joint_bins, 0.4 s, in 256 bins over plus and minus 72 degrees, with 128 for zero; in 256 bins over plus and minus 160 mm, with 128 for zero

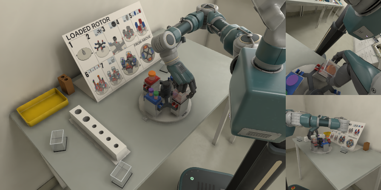R joints 76 67 -78 133 123 -89 -83, 263 -151 922, -1 0 -100, -86 51 1, 55, tips 15 11 124, 24 82 125, 6 82 125, -10 40 63, -21 39 58. Torso joints 633. Base. Camera 263 551 1583, 17 -69 -71, -97 -23 -1

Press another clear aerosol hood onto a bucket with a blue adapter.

136 123 129 126 135 126 133 169 128 125 128 128 131 128 128 132 128 128 128 130 128 128 128 129 128 128 128
